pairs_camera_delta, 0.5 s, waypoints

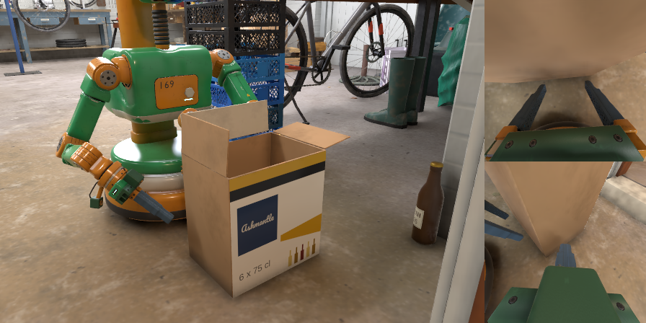R -176 131 856, 78 62 12, -13 35 -93, 0. L -89 105 992, 25 97 -1, -81 20 -55, 80. Camera 573, -2 -94 -35

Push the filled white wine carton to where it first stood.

R: position x=+33 y=+18 z=+26 rotation rx=+0.0 ry=+5.5 rz=+0.4 | L: position x=+13 y=+2 z=-4 rotation rx=+0.4 ry=+0.1 rz=-0.4
